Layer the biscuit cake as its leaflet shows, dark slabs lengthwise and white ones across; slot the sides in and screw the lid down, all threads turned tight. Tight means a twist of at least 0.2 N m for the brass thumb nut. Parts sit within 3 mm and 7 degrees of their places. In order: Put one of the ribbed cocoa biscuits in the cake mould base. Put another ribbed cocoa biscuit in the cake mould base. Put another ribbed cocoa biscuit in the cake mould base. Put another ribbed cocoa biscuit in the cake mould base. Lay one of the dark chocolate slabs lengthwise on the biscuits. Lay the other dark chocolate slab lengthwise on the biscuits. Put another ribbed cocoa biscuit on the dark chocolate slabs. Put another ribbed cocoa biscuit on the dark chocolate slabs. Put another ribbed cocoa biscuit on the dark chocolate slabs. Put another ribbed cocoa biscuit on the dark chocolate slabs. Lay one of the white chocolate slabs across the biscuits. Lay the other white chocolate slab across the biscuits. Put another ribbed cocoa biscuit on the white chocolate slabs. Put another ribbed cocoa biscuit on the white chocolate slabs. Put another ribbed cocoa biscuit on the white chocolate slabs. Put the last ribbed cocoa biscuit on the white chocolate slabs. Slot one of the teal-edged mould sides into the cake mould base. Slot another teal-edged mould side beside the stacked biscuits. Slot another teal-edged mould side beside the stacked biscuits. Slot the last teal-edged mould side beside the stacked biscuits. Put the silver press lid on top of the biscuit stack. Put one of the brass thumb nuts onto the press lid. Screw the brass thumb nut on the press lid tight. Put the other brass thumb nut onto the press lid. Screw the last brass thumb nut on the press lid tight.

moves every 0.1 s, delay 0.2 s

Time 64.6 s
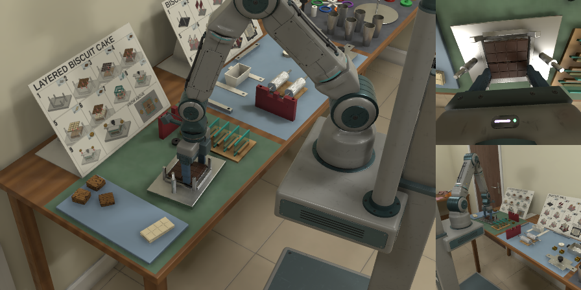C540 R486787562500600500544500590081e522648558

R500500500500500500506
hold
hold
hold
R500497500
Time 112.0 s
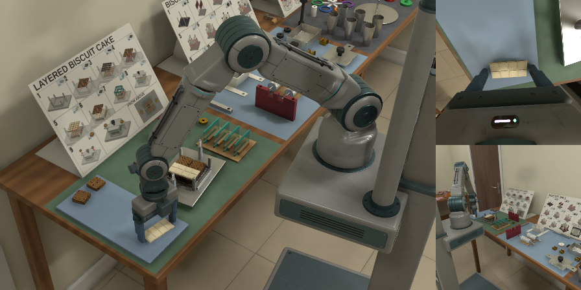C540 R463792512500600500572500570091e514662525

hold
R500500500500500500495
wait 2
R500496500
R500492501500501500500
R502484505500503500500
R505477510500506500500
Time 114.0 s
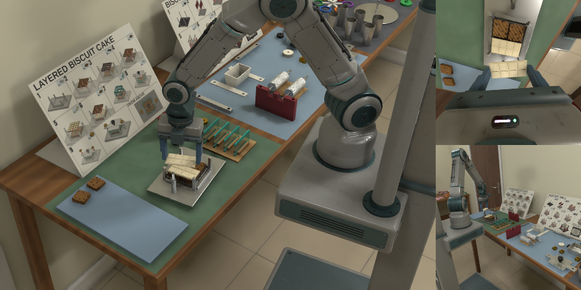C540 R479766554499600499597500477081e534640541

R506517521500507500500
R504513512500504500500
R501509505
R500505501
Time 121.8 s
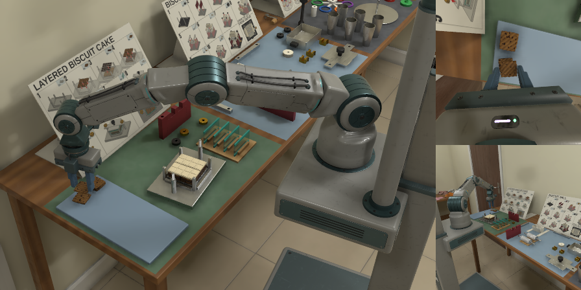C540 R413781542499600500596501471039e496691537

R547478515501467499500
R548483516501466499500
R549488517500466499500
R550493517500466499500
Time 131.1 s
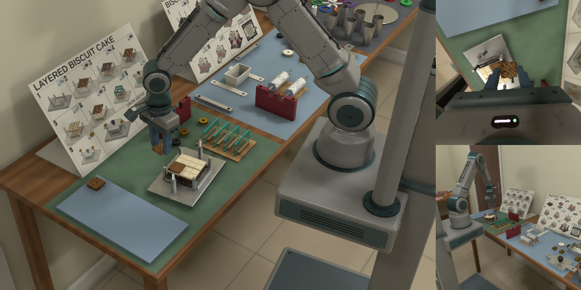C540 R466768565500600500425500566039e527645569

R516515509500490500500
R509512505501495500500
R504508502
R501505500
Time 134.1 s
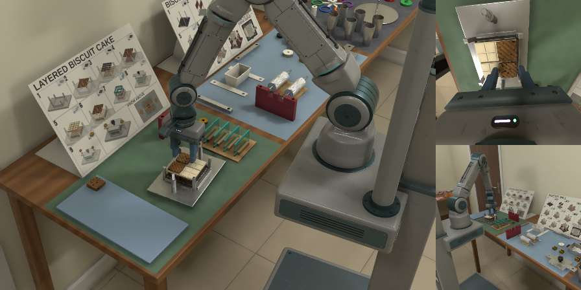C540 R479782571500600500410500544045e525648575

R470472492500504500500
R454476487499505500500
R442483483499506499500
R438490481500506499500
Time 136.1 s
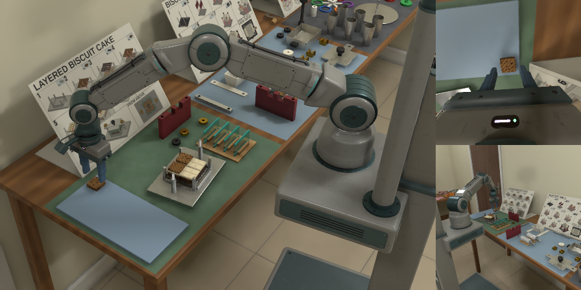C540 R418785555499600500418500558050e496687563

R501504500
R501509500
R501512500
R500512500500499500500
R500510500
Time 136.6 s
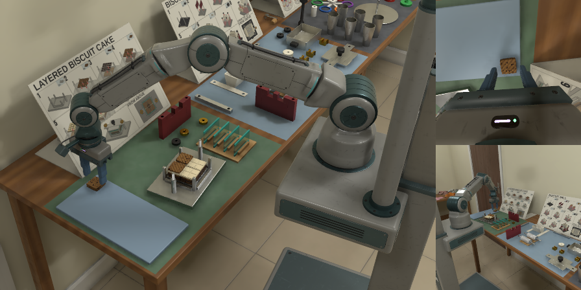C540 R418787555500600500418500558050e496687563

R500506500
R500502500
hold
R500500500500500500484
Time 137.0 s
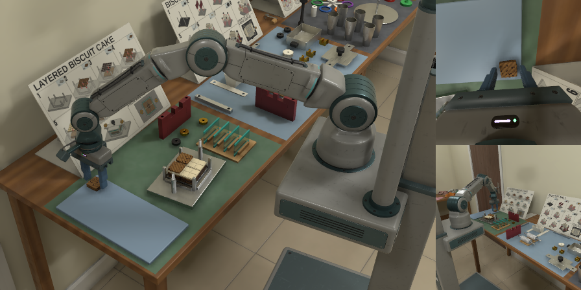C540 R418790555500600500418500557050e495690563

hold
hold
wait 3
R500496500
R501490500
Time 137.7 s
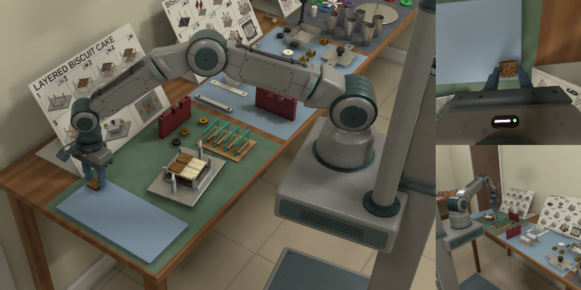C540 R418790554500600500418500557039e495690563

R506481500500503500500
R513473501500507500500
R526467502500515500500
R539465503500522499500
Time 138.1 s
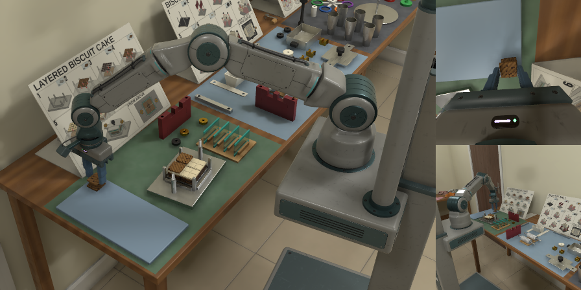C540 R419787554500600500419500558039e496687563

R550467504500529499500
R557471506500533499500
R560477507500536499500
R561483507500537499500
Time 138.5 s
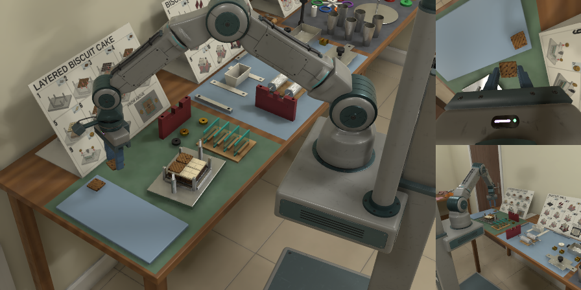C540 R436772556499600500444500583040e507666562

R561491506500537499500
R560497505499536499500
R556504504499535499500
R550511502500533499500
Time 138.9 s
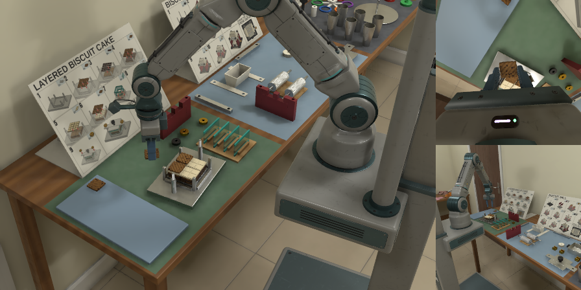C540 R461766558499600500493500600039e523647559

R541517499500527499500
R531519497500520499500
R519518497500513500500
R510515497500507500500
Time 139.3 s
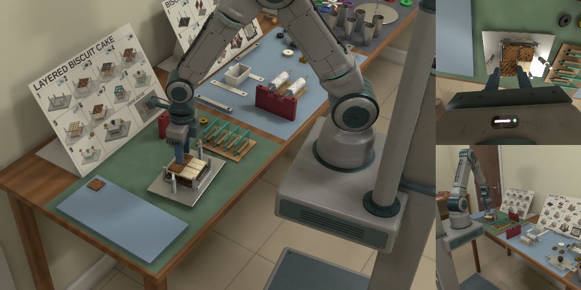C540 R480771558500600500535500594034e532640555

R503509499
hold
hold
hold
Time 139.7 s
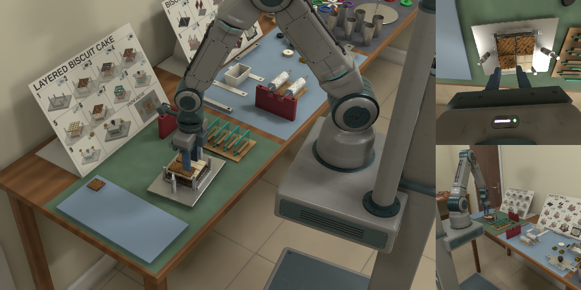C540 R484776557500600500544500590034e530642554

R500500500500500500514
hold
hold
hold
hold
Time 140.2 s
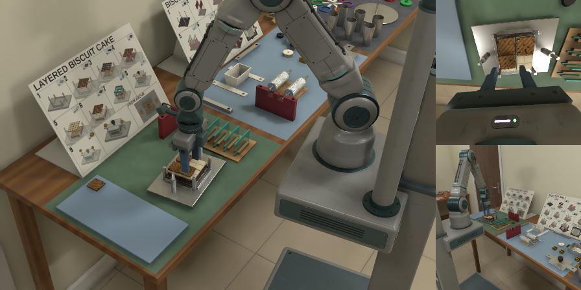C540 R484776557500600500544500590048e530642554

R499501500501500502500
R498502500502499504500
R497504500503498507500
R497505501504498509500
R497506501505499510500
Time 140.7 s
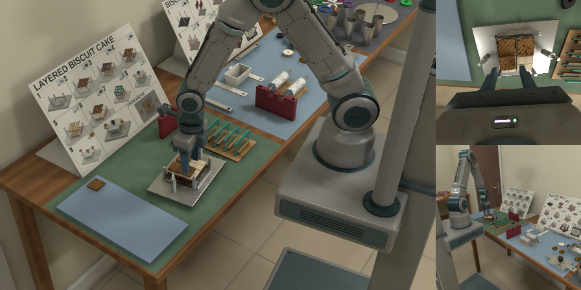C540 R483776557496600502543500590048e530642553

R497506500504499508500
R497507500502499505500
R498508502
R499507501
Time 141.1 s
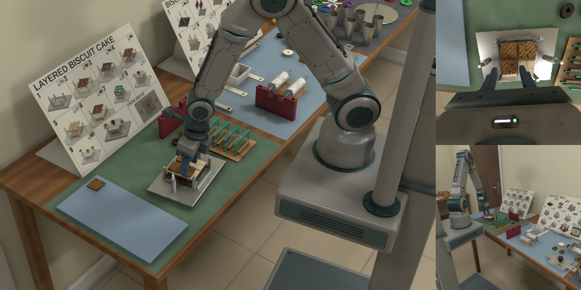C540 R482779557484598507541500591048e530642548

R499505500
hold
hold
R500500500500500500486
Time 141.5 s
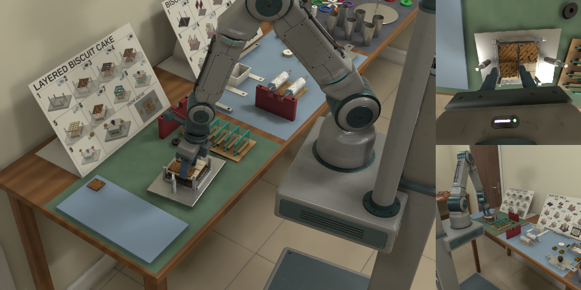C540 R482782558483598507541500591048e528643547

hold
hold
hold
hold
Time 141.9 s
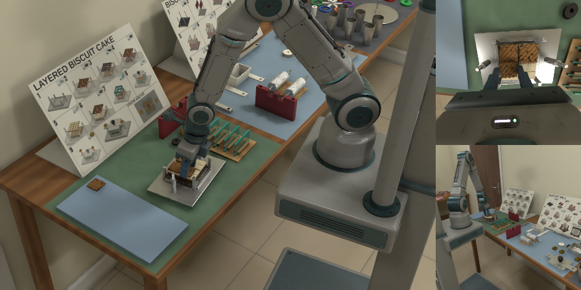C540 R481782558483598507541500591040e527644547

hold
R500497500
R501493500
R502488500499501498500
R504486500498501495500
R503489500496501491500
R504495499495502488500
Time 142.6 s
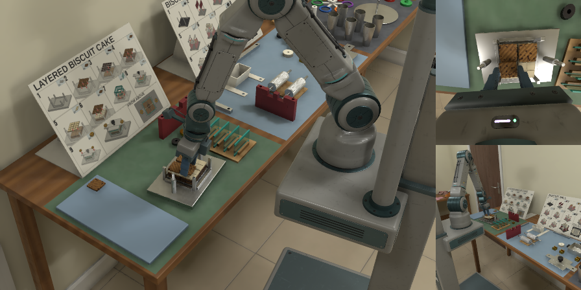C540 R482779558484598507541500591040e530642548

R503499499496502490500
R503501499497502494500
R503502499498501497500
R501503500
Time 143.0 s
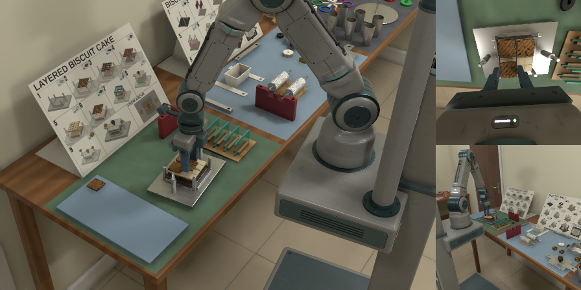C540 R483776557498600502544500590040e530642553

R500503501
hold
hold
R500501500
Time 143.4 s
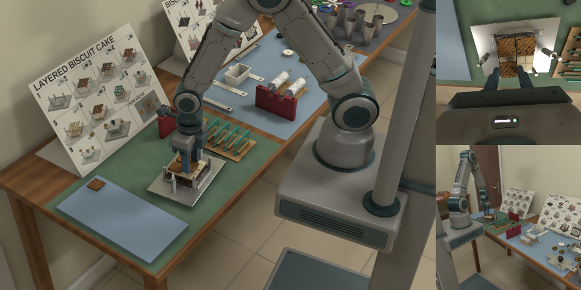C540 R484777557500600500544500590040e529643554

hold
hold
hold
R501503500
R500508500
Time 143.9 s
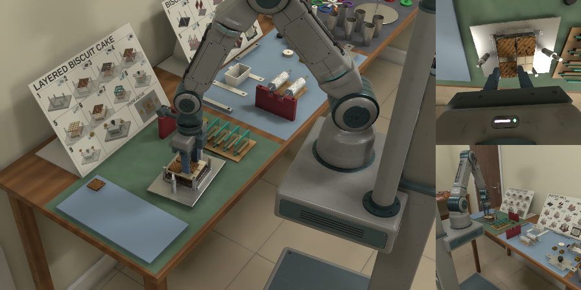C540 R484777557500600500544500590040e528643554

R500510500
R499509500
R500507500
R499505500
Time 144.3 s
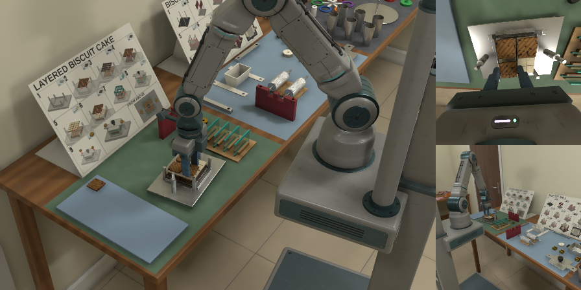C540 R484781557500600500544500590040e526644554

hold
hold
hold
R500500500500500500510
R500500500500500500506
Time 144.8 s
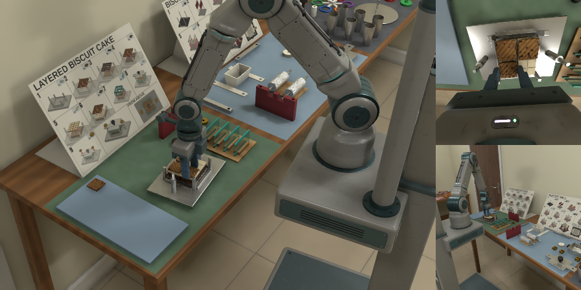C540 R484782557500600500544500590040e525646554

hold
hold
R500498500
R500495500
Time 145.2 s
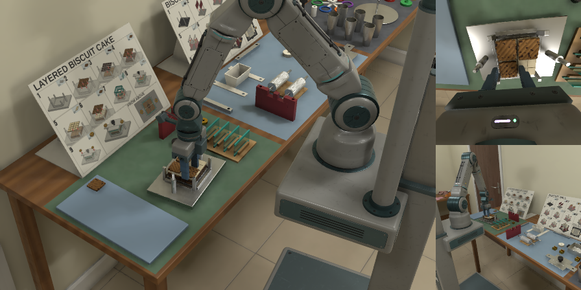C540 R484782557500600500544500590046e525646554

R499488501
R496478501
R485472502
R469470503500501500500
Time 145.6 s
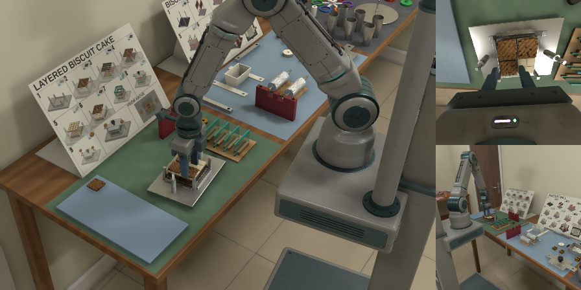C540 R483779557500600500544500590046e526644554

R454475503500502500505
R444483501500502500500
R440493499500502500500
R438501498500503500500
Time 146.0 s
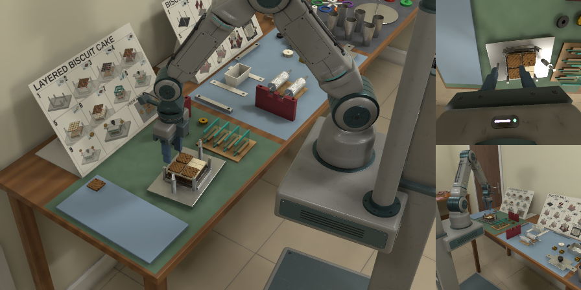C540 R469768558500600500546500589051e529642554

R438508497500503500500
R439513496500503500500
R442519495500504501500
R446523494500505501500
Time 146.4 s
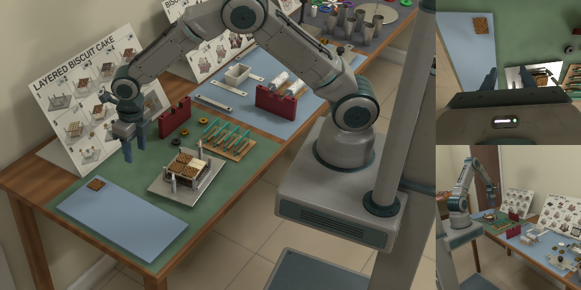C540 R444768558501600500549500587051e515654553

R454526493500505501500
R464527494500504501500
R477525496500503501500
R488520498
